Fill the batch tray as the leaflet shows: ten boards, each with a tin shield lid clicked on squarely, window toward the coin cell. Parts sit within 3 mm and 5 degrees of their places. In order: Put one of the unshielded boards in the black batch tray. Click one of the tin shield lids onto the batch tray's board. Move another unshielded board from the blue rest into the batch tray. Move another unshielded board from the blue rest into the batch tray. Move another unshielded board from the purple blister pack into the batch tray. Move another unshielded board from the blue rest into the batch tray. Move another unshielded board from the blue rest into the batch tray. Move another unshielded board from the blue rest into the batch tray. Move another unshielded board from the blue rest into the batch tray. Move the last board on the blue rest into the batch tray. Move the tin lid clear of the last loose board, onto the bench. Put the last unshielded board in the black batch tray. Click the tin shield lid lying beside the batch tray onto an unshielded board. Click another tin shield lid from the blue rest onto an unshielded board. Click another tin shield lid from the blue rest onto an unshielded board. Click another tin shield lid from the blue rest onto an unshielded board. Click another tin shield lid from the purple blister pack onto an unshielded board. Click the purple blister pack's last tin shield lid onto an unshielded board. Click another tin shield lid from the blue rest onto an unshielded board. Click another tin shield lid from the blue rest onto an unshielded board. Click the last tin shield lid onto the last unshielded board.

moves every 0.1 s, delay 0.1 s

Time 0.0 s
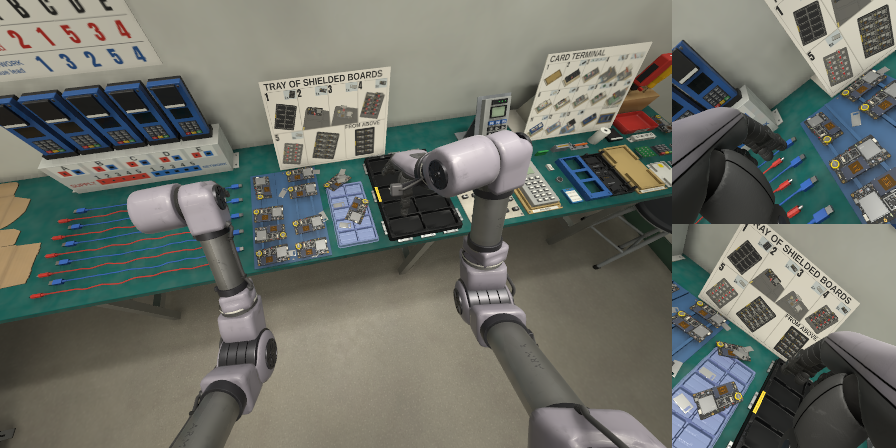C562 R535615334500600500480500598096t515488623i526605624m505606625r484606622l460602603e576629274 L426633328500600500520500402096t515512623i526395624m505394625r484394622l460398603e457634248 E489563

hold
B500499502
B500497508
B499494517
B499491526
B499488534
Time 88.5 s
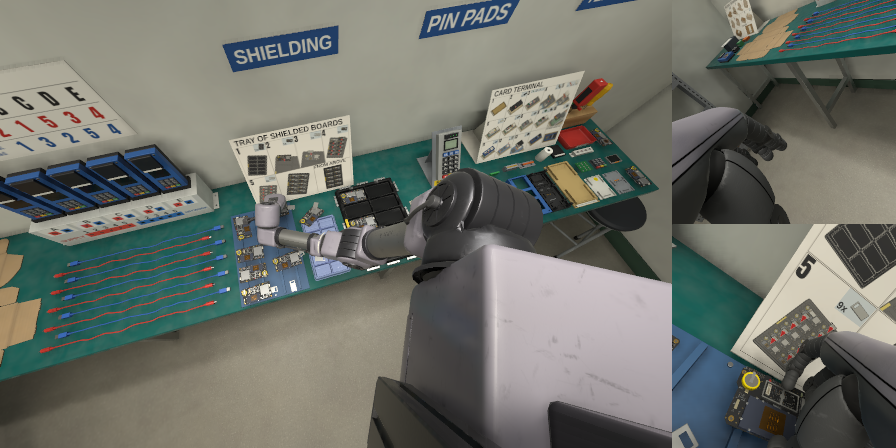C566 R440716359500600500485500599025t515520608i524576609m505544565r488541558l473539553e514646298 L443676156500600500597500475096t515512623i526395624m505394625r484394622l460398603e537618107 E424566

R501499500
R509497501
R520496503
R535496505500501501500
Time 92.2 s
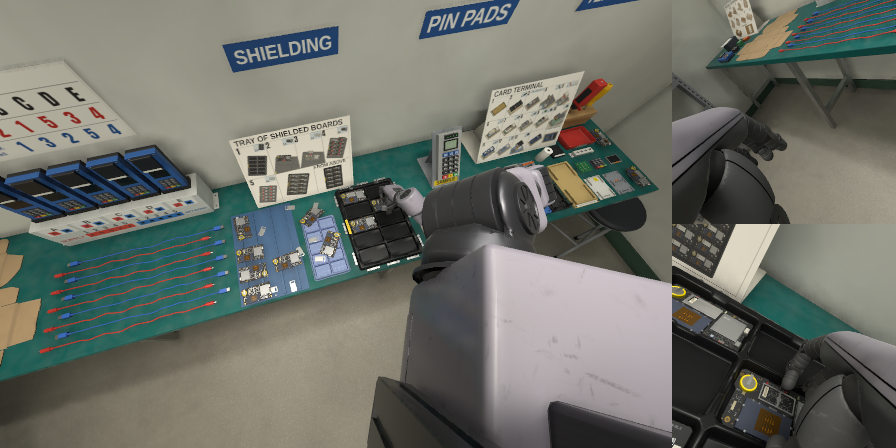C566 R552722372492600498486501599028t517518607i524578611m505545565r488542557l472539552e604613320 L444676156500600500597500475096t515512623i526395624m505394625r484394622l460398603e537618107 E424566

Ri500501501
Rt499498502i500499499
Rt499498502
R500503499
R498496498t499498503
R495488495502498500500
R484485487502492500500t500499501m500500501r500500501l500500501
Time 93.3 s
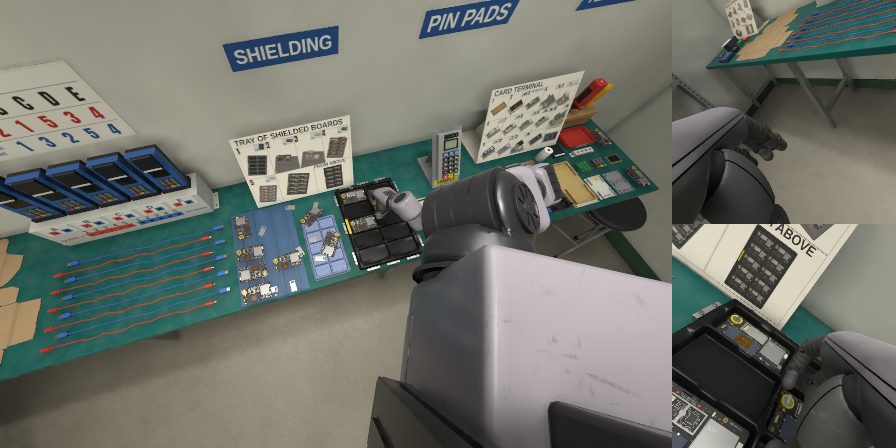C566 R538716362494600500463498593029t516516609i524577610m505544571r489541563l473538557e605613318 L443676156500600500597500475096t515512623i526395624m505394625r484394622l460398603e537618107 E424566

R463497472501482499500r500499503l500499502
R463497472501482499500m500500502
R464498473500482499500r500500501l500500501
R464499473500482498500
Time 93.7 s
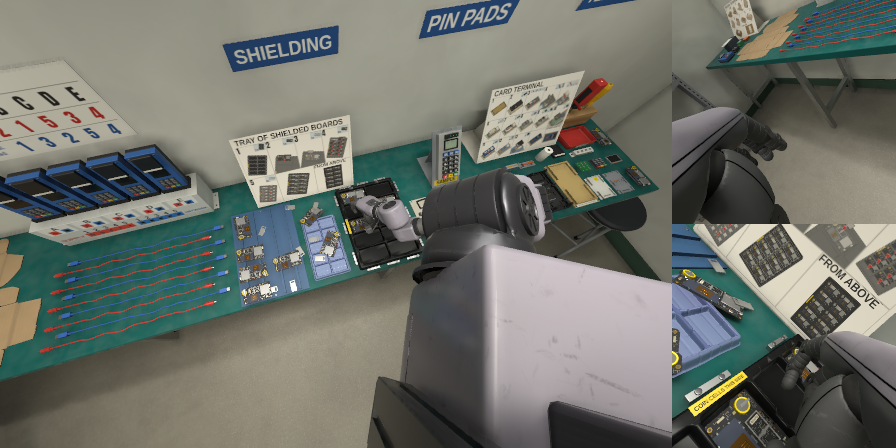C566 R522715350496600500440498580029t516516609i524577610m505544574r489540566l473537559e603621310 L444676156500600500597500475096t515512623i526395624m505394625r484394622l460398603e537618107 E424566

R464499472500482499500
R464500471501482499500
R464500472501482499500
R464501473500483498500
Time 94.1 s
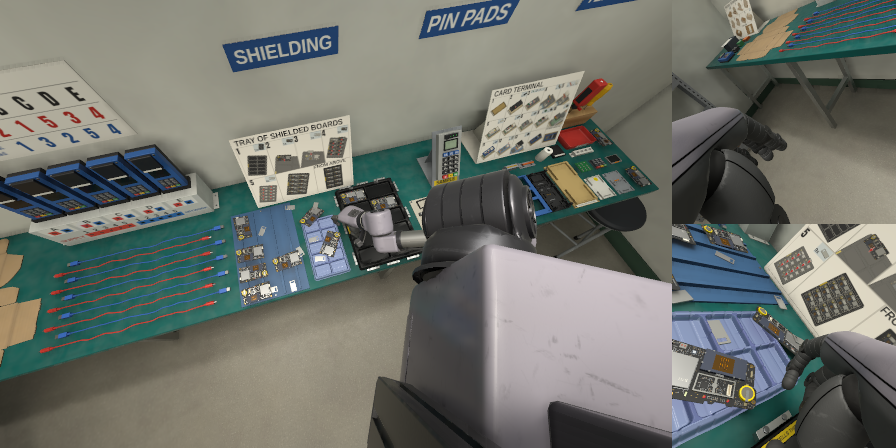C566 R506715338498600500421498561029t516516609i524577610m505544574r489540566l473538560e596632299 L444676156500600500597500475096t515512623i526395624m505394625r484394622l460398603e537618107 E424566

R468503476500484498500
R475504481500487499500
R483505487500491500500
R492504494
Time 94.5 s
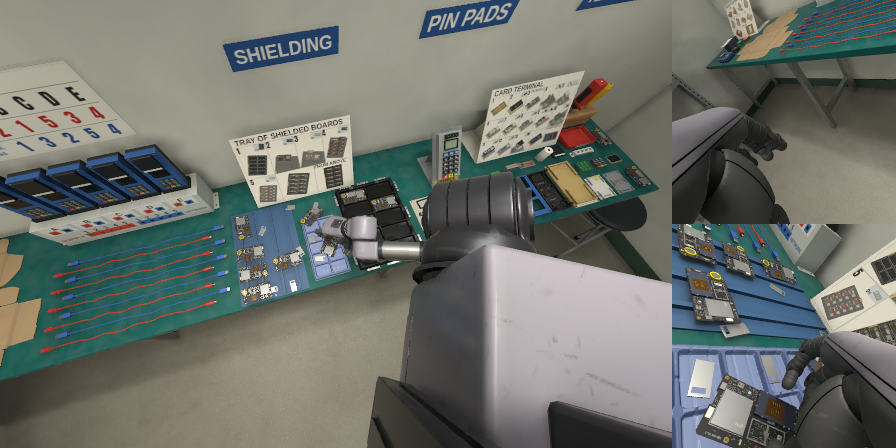C566 R495716329500600501411499545029t516516609i524577610m505544574r489540566l473538560e588639291 L443676156500600500597500475096t515512623i526395624m505394625r484394622l460398603e537618107 E424566

R498501498499499500500
hold
R501500501
hold
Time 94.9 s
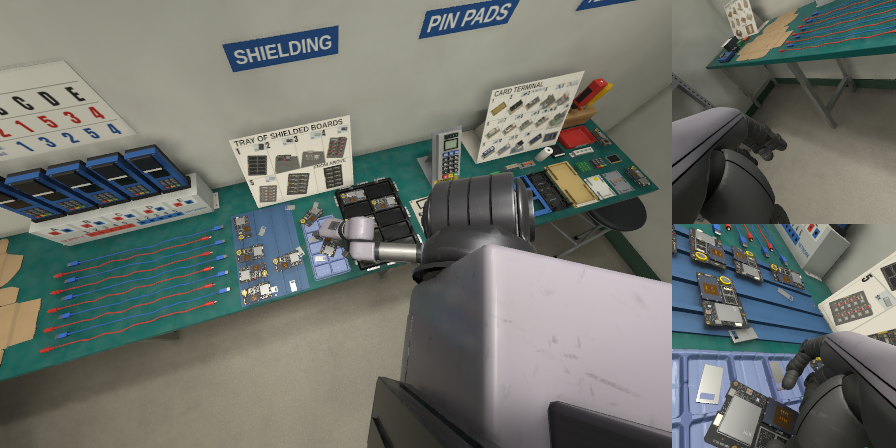C566 R494716329500600500410500544029t516516609i524577610m505544574r489540566l473538560e588640291 L443676156500600500597500475096t515512623i526395624m505394625r484394622l460398603e537618107 E424566

hold
R501507500500500499500
R501514501501499498500
R500515500
R500511500
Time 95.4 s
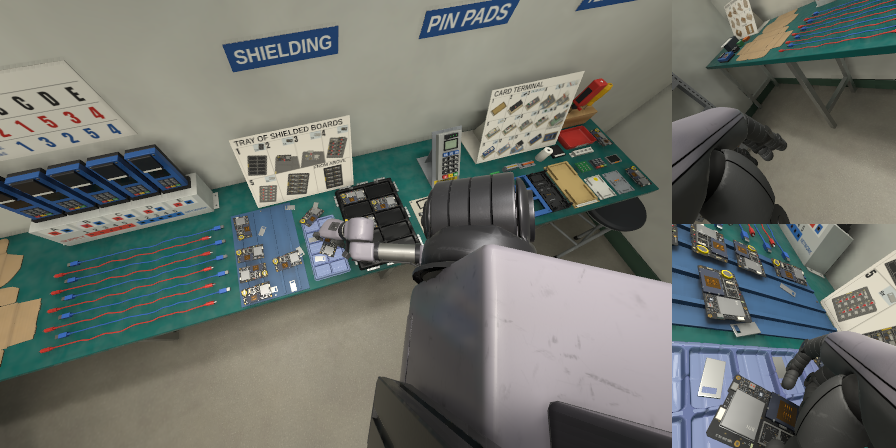C566 R495720329501600500410501544029t516516609i524577610m505544574r489540566l473538560e585641290 L443676156500600500597500475096t515512623i526395624m505394625r484394622l460398603e537618107 E424566

R501505500
hold
R501501500i500498500
R500501500t500504500i500495500
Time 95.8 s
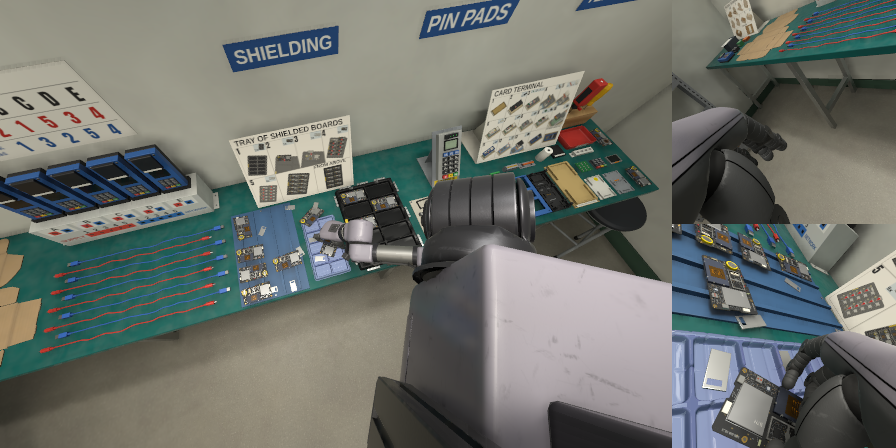C566 R495722329501600501410501544029t516516609i524577610m505544574r489540566l473538560e585641290 L443676156500600500597500475096t515512623i526395624m505394625r484394622l460398603e537618107 E424566

Rt500507500i500500499
Ri500501500
Rt500502499i500497499
Rt500502499i499492499m500500497r500500497l500500498
R500500500
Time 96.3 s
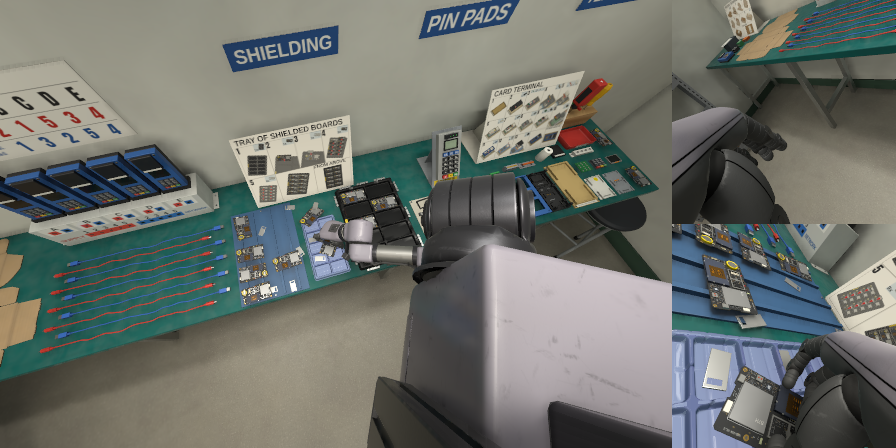C566 R495722329501600501410501544026t515519608i524577609m505544574r489540566l473538559e585641290 L443676156500600500597500475096t515512623i526395624m505394625r484394622l460398603e537618107 E424566

R501496500t501504499i500495499m500500497r500500497l500500497
R501491500m500500497r500500497
R499486500m500500497l500500498
R499484500m500500497r500500497l500500498
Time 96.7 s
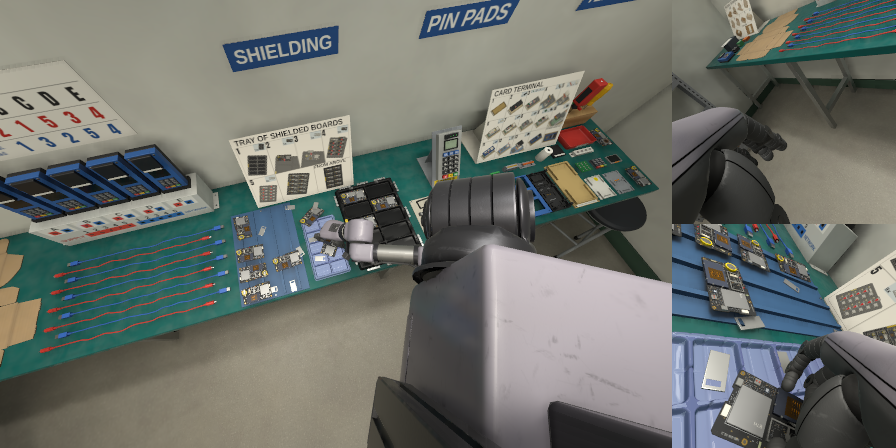C566 R495720329501600501410501544026t515518608i523575610m505544570r489540562l473538556e586640291 L444676156500600500597500475096t515512623i526395624m505394625r484394622l460398603e537618107 E424566

R500489500
Rm500500497r500501498l500500498
hold
R499500500
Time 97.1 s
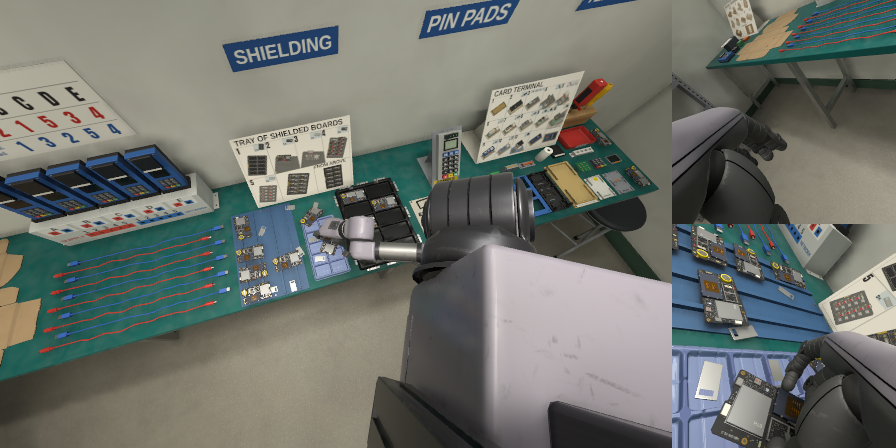C566 R495716329501600501410501544026t515518608i523575610m505544566r488541559l473538554e588640292 L444676156500600500597500475096t515512623i526395624m505394625r484394622l460398603e537618107 E424566

Rm500501498r500501499l500501499
hold
R503498501499497500500
R509496504499492500500
R517495509500484499500l500501499
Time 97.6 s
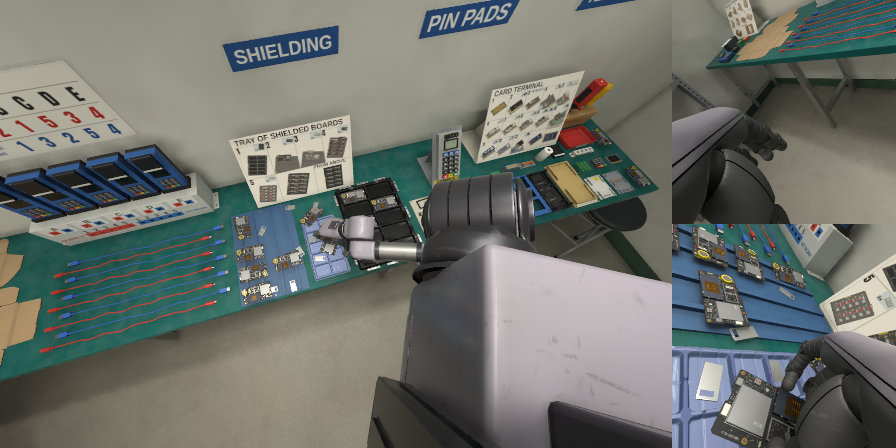C566 R496715329501600500409501541027t515518608i523575610m505545564r488542558l473539553e590638295 L443676156500600500597500475096t515512623i526395624m505394625r484394622l460398603e537618107 E424566

R525496512500475499500
R530496514499470500500
R532497515498468500500
R531499515498468499500
